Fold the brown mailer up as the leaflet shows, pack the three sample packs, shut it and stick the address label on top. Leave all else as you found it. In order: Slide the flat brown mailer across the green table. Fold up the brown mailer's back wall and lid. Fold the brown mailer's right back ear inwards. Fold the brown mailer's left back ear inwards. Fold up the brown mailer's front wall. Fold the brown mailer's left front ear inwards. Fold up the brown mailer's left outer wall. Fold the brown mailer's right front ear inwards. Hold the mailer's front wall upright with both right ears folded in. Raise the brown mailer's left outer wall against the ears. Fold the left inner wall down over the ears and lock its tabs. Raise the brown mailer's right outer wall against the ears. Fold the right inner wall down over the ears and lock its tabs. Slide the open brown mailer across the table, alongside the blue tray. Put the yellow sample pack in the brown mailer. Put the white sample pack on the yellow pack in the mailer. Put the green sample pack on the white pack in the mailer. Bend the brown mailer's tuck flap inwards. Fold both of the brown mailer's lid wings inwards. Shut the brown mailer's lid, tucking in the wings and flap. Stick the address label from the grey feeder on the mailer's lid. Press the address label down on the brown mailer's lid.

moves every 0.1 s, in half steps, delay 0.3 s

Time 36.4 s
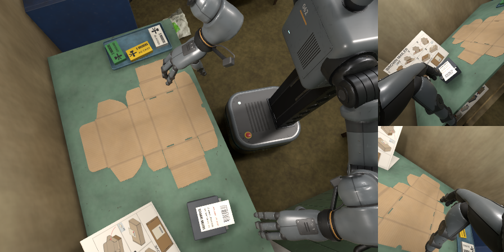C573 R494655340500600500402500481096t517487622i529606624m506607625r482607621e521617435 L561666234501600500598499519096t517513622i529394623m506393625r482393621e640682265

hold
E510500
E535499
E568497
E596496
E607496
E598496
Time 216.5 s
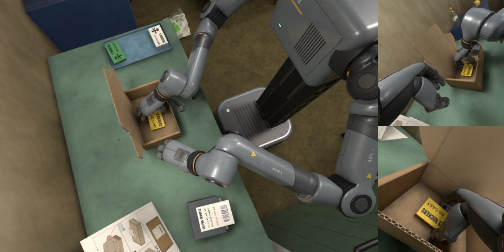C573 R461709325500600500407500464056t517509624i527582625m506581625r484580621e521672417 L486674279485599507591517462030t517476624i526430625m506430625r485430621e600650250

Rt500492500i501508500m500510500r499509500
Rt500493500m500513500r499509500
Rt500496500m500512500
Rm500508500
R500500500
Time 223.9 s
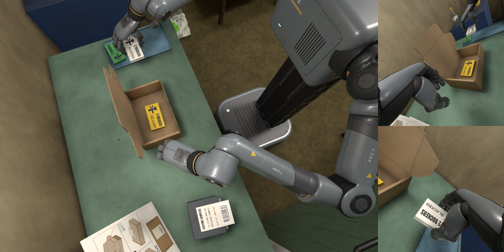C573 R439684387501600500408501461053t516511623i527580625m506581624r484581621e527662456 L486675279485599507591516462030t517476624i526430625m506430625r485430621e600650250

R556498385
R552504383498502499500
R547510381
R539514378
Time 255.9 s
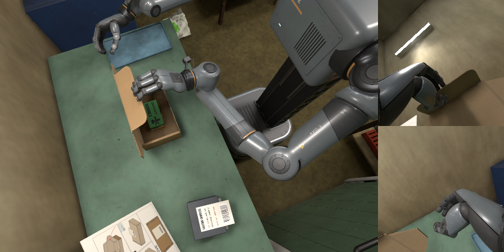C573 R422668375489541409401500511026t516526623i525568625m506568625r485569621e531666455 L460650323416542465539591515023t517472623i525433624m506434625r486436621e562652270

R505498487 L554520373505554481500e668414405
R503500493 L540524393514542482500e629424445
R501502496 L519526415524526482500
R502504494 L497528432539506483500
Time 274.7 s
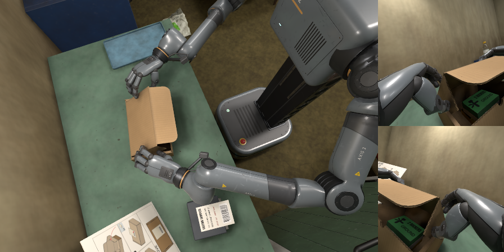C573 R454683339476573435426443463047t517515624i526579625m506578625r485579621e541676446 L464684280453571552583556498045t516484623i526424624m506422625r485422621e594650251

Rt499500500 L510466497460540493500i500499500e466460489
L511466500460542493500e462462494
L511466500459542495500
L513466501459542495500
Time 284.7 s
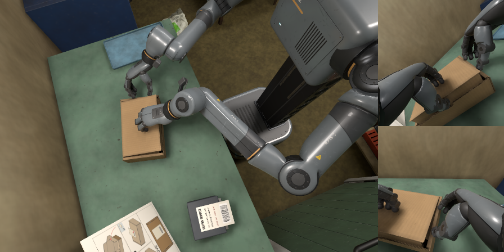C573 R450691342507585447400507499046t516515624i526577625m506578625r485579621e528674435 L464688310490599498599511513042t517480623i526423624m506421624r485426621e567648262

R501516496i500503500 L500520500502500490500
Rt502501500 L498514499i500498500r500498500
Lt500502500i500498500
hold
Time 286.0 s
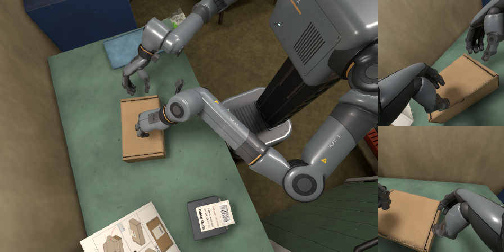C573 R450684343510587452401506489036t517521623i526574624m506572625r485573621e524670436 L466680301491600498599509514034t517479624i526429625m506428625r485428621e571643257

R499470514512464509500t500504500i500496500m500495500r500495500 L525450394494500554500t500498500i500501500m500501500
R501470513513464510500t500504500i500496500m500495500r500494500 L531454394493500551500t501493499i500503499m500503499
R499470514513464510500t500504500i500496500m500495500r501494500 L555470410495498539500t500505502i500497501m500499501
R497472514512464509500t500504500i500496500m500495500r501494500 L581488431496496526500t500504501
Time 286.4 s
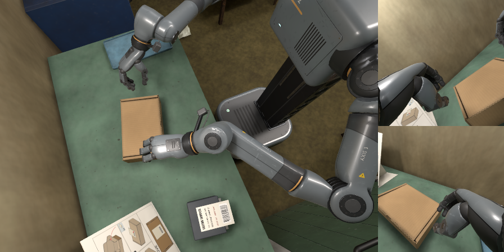C573 R450677346515592464407500462027t517525624i526569624m506566625r486566621e519663441 L470668278454588493588547513024t517472623i525433624m506432624r486432621e596643247

R499470514512464509500t500505500i500496500m500495500r501494500 L603498450497496518500
R498470516513464510500t500505500i500496500m500495500r501494500 L617506460497496512500
R499470514512464509500t500505500i500496500m500495500r501494500 L620508463498494510500
R499472513512464509500t500505500i500496500m500495500 L620510463498494510500t500501500
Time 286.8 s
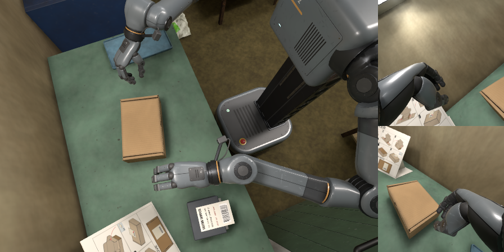C573 R450671349516596477421498439016t517529624i525565624m506560625r486559621e514656444 L481661259431572489571570511023t517472624i525433625m506432625r486432621e619651250

R499472513511464511500t500505500i500495500m500496500 L620510463497496507500
R499472514513464511500t500505500i500495500 L620510463497496507500
R499472514513464510500t500505500i500495500 L620508461499494508500
R499470513513464510500t500504500i500495500 L620510461499494508500
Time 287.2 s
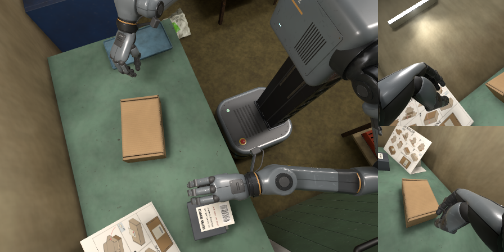C573 R450665353514599490440500420005t517535624i525560625m506554625r487552621e509649444 L506662251426566486565575512026t517474624i525432625m506432625r486432621e645657265

R499470513512464509500t501506498i500497499m500498499 L620510463497496507500
R499474513512468509500t502517493i499491496m500495497 L613508465497496507500e540500600
R499484508507480505500t502519492i499490496m500494497 L572506477
R499496502504492501500t501511496i499494498m500497498
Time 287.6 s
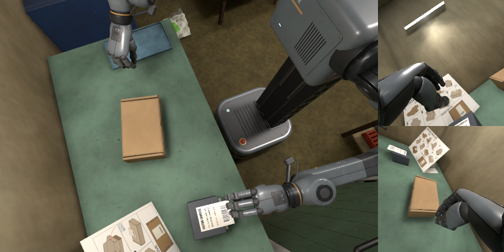C573 R449659356506600502464504407000t517540624i524554625m506551625r487551621e506643443 L532663244423562483560579513026t517474624i525432625m506432625r486432621e663660287

R498500499t501502500i500498500m500499500 L503504499
Rt501501500i500499500 L500502500
Rt500501499m500499500
Ri500499499
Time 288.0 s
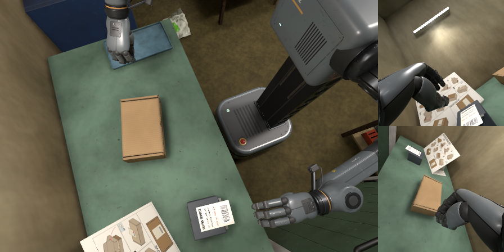C573 R449655358501600508479508403000t516544623i524553625m506551624r487551621e503639442 L547664239421559481557581513026t517474624i525432625m506432625r486432621e669659301

R502498501
R502498501i500499499 L501500498
R502498501
Rt501503499i500498499
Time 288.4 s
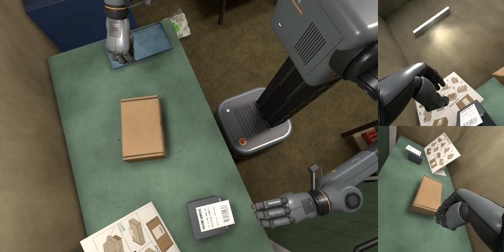C573 R449655358501600508479509403000t516542623i524554625m506551625r487551621e503639442 L547664239421559481557581513026t517474624i525432625m506432625r486432621e669659301

Rt501503500
hold
R500502500i500498500
R500510500e501506503 L500508500e499512504
R502524501e499520502 L502522501e499526504
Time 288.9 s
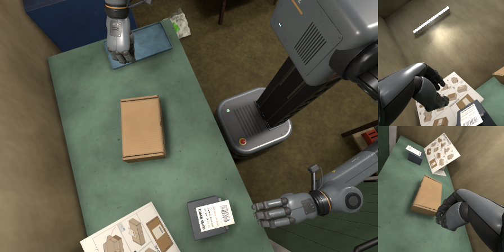C573 R449655359501600508479509403000t517542623i524554624m506551625r487551621e504639442 L548664239421559481557581513026t517474624i525432625m506432625r486432621e669659301

R500538500m500499499e499536502 L500538500e499538502
R500550500e502544501 L500550500e499544504
R500548500e502544501 L500550500e499544504
R500542500e500542500 L500542500e500542500
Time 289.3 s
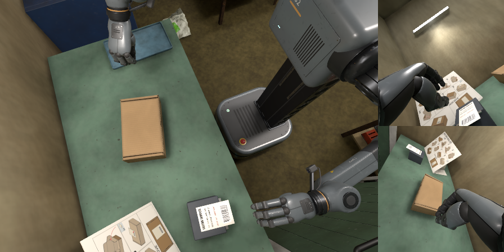C573 R449659359502600508479509403000t517542623i524554625m506551625r487551621e504641442 L548668239421559481557581513026t517474624i525432625m506432625r486432621e669662301

R500540500e500542500 L499540502e500542500
R500540500e500540500 L500540500e500540500
R500538500e500538500 L500538500e500538500
R500536500e500538500 L500534500e503536499
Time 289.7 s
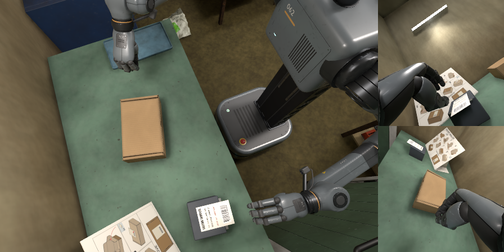C573 R449669358501600508479509403000t517542623i524554625m506551624r487551621e504651442 L548678239421559481557581513026t517474624i525432625m506432625r486432621e668671302

R500526500e496534499 L500526500e504532495
Le504518495
R500500500
hold
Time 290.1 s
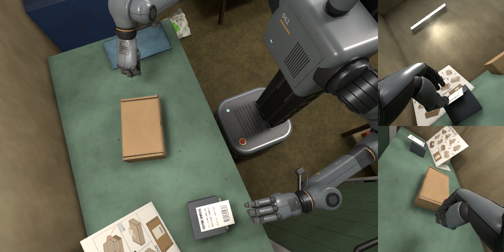C573 R449677358502600508479509403000t517542623i524554625m506551624r487551621e504659442 L548686239421559481557581513026t517474624i525432625m506432625r486432621e668680302

hold
hold
L480538492500498506500
L460568486499498513500
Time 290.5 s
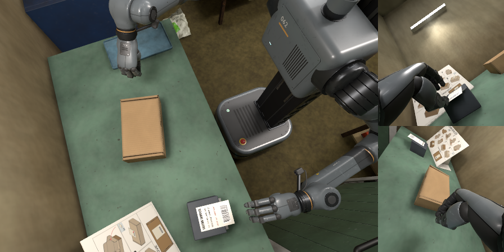C573 R449677358501600508479509403000t517542623i524554625m506551624r487551621e503661442 L548686239421559481557581513026t517474624i525432625m506432625r486432621e669682301

L455554489
L462522492499500504500
L468504494
L471502493
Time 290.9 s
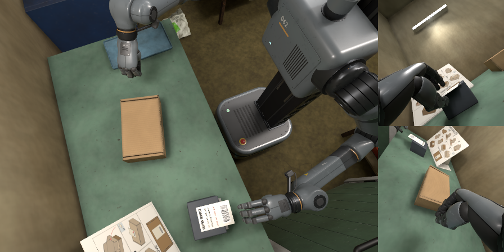C573 R449677358501600508479509403000t517542623i524554625m506551624r487551621e503661442 L542695237418554480553584514026t517475624i525432625m506432625r486432621e662690303

L469502492
L469502492
L481502495
hold
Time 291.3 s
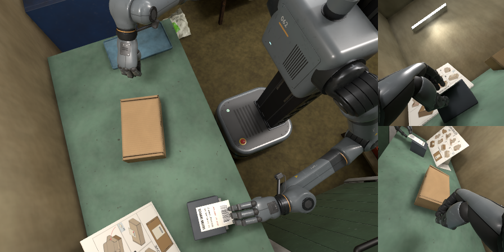C573 R449677358501600508479508403000t517542623i524554625m506551624r487551621e503661442 L535697235418553480552585513026t517475624i525432625m506432625r486432621e656694300

hold
Lt500497500i500504500m500504500r500502500
Lt500495500i499506500m500506500r500505500
Lt500495500i499507500m500506500
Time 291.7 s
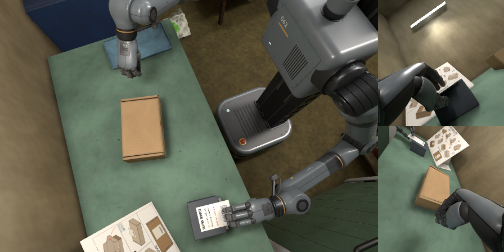C573 R449678358501600508479509403000t517542623i524554625m506551624r487551621e503661442 L532697234418554480552584513026t517475624i525432625m506432625r486432621e653696297

Lt500495500i499507500m500506500r500505500
Lt500496500i499507500m500506500r500505500
Lt500496500i499507499m500506499r500505500
Lt500495500i499507499m500506499r500505500
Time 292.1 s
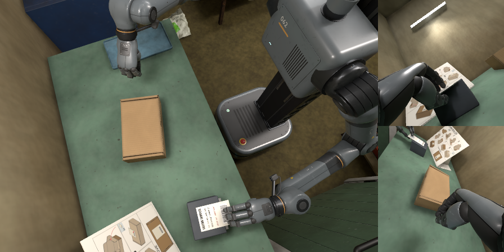C573 R449678358502600508479509403000t517542623i524554625m506551624r487551621e503661442 L532697234418554480552584513015t517470624i525438625m506438625r486436621e653696297

Lt500495500i500502500m500506500r500505500
Lt500495500m500501500r500505500
L500502500t500494499i500501499m500500499r500505500
Lt500496499i500504499m500503499r501506500
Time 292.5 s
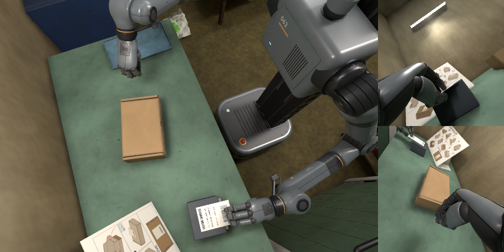C573 R449677358501600508479509403000t517542623i524554625m506551624r487551621e503661442 L532697234418553480552584513004t517465624i524445625m506444625r486442621e653696297

Lt500493498i499508498m500506498r501507500
Lr500502499
Lt501492497i500506498r500503499
hold
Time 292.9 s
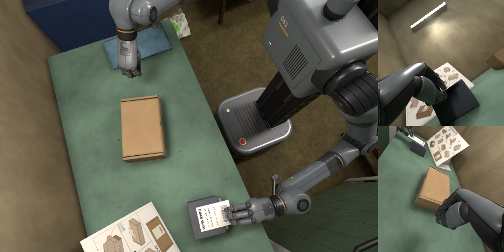C573 R449677358501600508479509403000t517542623i524554625m506551624r487551621e503661442 L532697235418553480552585513003t517464624i524445625m506444625r487447622e653696297

Lt501491497r500502499
Lt501490497i500506498r500503499
L500500500t501489496
R497500492 L500482500t502488496i499507497m500505498
R495500485 L502456501
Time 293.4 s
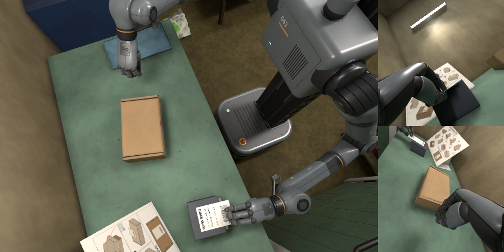C573 R449677359501600508479509403000t517542623i524554625m506551624r487551621e503661442 L532696235418553480552585513001t517463624i524446625m506445625r487449622e653696297

R494500483 L506426500500500504500t502488496i499508497r500504498
R496500483 L509408506498500510500
R496500483 L482422525498502510500
R493500484 L447448542497502507500
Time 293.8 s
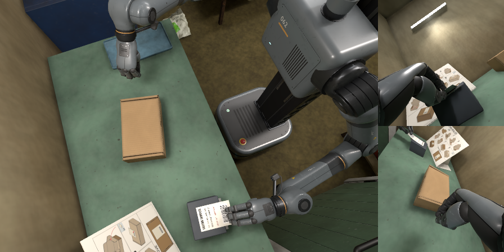C573 R448678357502600508479509403000t517542623i524554625m506551624r487551621e503661441 L531692234418553480552585513000t517460623i524448624m506447625r487450621e655694295

R490502483 L417472558499502504500
R490502481 L403486567499504502500
R494500483 L399490572499504502500
R495500485 L399490572499504502500
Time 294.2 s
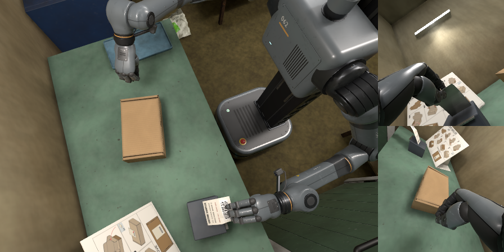C573 R448677353502600508479509403000t517542623i524554625m506551624r487551621e501661437 L527676239415548480547588511000t517460623i524448625m506447625r487452620e654692290

R494498483 L399492572499504502500
R494500483 L396492573499504502500
R494502483 L396492573501506503500e400520482
R494500483 L396492573e397514488
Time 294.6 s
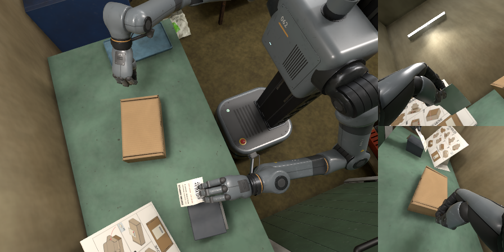C573 R446678350502600509479509403000t517542623i524554625m506551624r487551621e500660434 L505674254414547482546588510000t517460623i524448625m506447625r487452620e639698283

R494498483 L397492571500504500500e393512503
R493500484 L400492574499506502500e394512518
R493500484 L411496583e407512534
R494500483 L429502592500504500500e424514552
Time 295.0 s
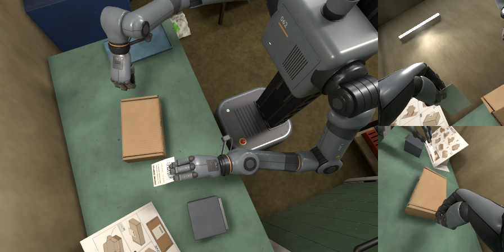C573 R444678346502600509479509403000t517542623i524554625m506551624r487551621e499660430 L483672269412546484545589508000t517460623i524448625m506447625r487452620e618702280

R494500483 L458510608e451518571
R493500484 L481516619e473514558
R494498483 L491518626e481506533
R496500483 L494518618t502490497m500504498r500499500e477498508
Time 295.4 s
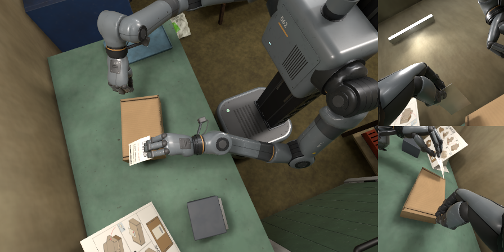C573 R443678342502600509479509403000t517542623i524554625m506551624r487551621e498659427 L464672286412545487545589507000t517460623i524448625m506447625r487452620e598705287

R497500490 L497514574e484496498
L498506527500502500500
hold
hold
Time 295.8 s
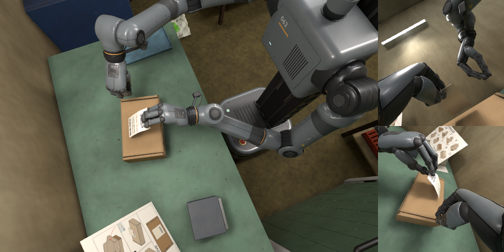C573 R442678339502600508479509403000t517542623i524554625m506551624r487551621e497658423 L461675312412545487545589506000t517460623i524448625m506447625r487452620e593707296

R500500500
hold
R498502499 L499500497
L499500497
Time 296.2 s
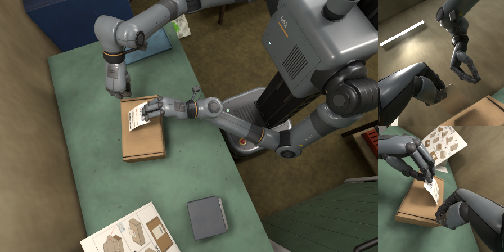C573 R442678338501600508479509403000t517542623i524554625m506551624r487551621e497658423 L460676316412545487545589506000t517460623i524448625m506447625r487451620e592706295

hold
hold
L487502499
L475504497
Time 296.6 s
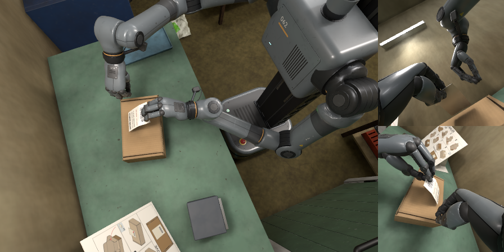C573 R441678338501600508479509403000t517542623i524554625m506551624r487551621e497658423 L460676315412545487545589506000t517460623i524448625m506447625r487451620e592706295

L482510497
L496516500500502500500
L510518502501502498500
R501500498 L519522501500500496500
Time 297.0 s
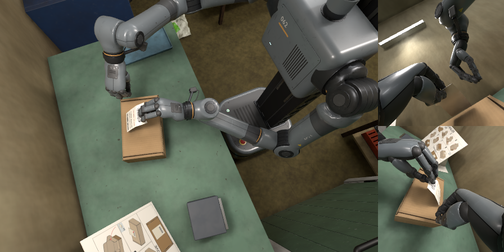C573 R441678338501600508479509403000t517542623i524554625m506551624r487551621e497658423 L457677315412545487545589506000t517460623i524448625m506447625r487451620e589706296

R499508487500502500500 L521530502501500492500
R498518473 L518536503503500488500
R499524470500502500500 L514538501501500486500
R499522476 L508534501501500487500
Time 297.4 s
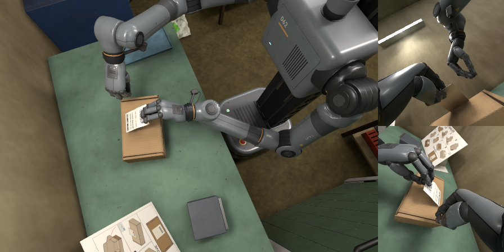C573 R441678338501600508479509403000t517542623i524554625m506551624r487551621e497658422 L459682315413547488547588506000t517460623i524448625m506447625r487451620e592707296

R499514487 L504520501501500492500
hold
hold
hold
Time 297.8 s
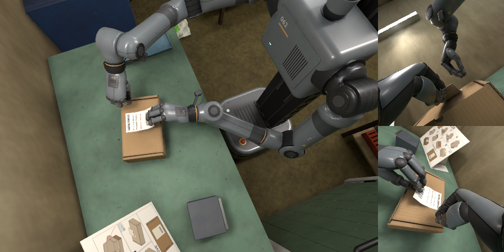C573 R441683332502600509478509403000t517542623i524554625m506551624r487551621e497659418 L462689316417555489554584507000t517460623i524448625m506447625r487451620e595707296

hold
hold
L502498501
hold
hold
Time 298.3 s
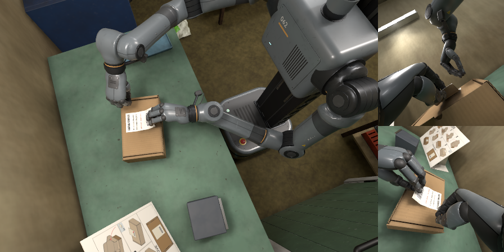C573 R441683332502600508478509403000t517542623i524554625m506551624r487551621e497659418 L462690316418556489555583507000t517460623i524448625m506447625r487451620e595707295

R510508463
R516516427
R517524419
R512528436500500500500
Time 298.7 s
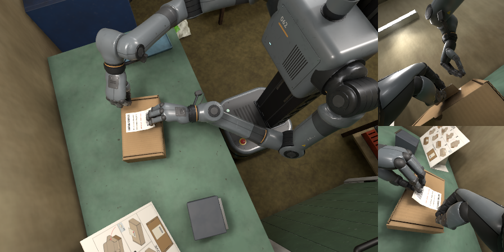C573 R441683332502600508478509403000t517542623i524554625m506551624r487551621e497659418 L462689316418556489555583507000t517460623i524448625m506447625r487451620e596707295

R507524466 L500502500
R502518490 L499504502
R500516500 L499506502
R502516501 L500504500
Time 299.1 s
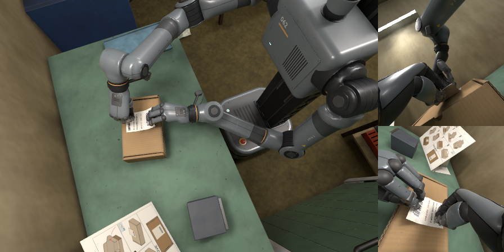C573 R444688317502600509478509403000t517542623i524554625m506551624r487551621e498659407 L462689316418556489555583507000t517460623i524448625m506447625r487451620e596707295

R501514503
hold
hold
hold
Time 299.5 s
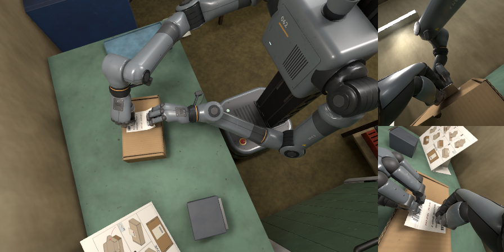C573 R444690316501600508478508403000t517542624i524553624m506551624r487551621e498660406 L462690316418556489555583507000t517460623i524448625m506447625r487451620e596707296

hold
Rt500503499 L497502501
L497504501
hold
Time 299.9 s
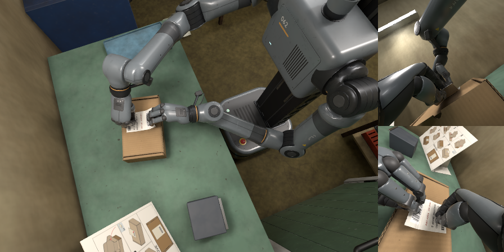C573 R444690316501600507478508403000t517542624i524553624m506551624r487551621e498660406 L462690316418555489555583507000t517460623i524448625m506447625r487451620e596707296

hold
Ri500500499
L497500501501500498500t501493498i500506497m500503499
L496498499502500490500t500498499i500502499m500501499
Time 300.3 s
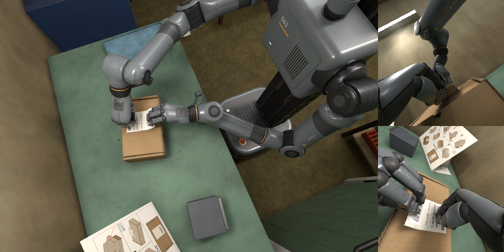C573 R444690316501600507478508403000t517542624i524553624m506551624r487551621e498660406 L462691316418555489555583507000t517460623i524448625m506447625r487451620e596708296

Rt501507497i500497499m500498499 L494496500502500479500t500501500i500499500m500499500r500499500
Rt502518492i499490497m500495498 L494498500501500475500t500501500i500499500m500498500
Rt504528486i499483493m500492496 L494498500504500474500t500502500i500498500m500498500r500498500
Rt504528486m500492496 L496498500504500474500t500503500i500497500m500497500r500497500
